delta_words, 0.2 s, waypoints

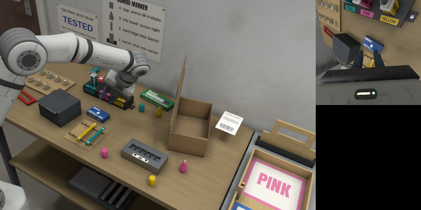R -133 718 912, -51 84 18, 85 53 -8, 28. Base. Camera 819, 6 63 78, 100 -9 0

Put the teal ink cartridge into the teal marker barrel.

R right 7 down 27 near 45 tipnear 29 cw 10 tipright 15 B499500500
